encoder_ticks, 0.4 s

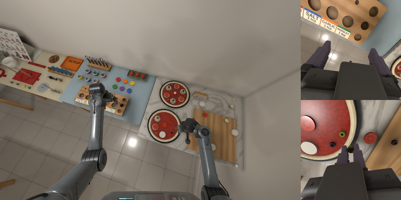R joints -13 5 4 99 -57 -84 43, 321 -231 916, 0 0 -100, 20 -98 0, 16. L joints 14 2 6 84 3 -98 -9, 510 303 1007, 0 0 -100, 0 -100 0, 94. Torso joints 754. Base. Head 0 68. Camera 217 0 1782, 37 0 -93, 0 -100 0
1904,2099,2092,3175,1399,1092,2533,16,2203,2069,2115,3008,2079,932,1948,94,754,0,0,2048,2048,2822

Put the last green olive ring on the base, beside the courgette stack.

2066,2104,1937,3024,1437,1096,2492,16,2204,2069,2115,3008,2079,931,1947,94,754,0,0,2048,2048,2822
